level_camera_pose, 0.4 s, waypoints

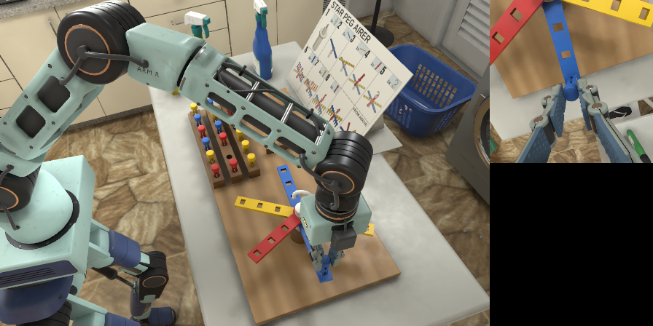R 101 678 332, 0 100 1, 97 0 23, 19. Base. Camera 843, -6 76 65, 100 8 0
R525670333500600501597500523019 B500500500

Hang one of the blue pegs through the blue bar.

R526679333500600501597500523000
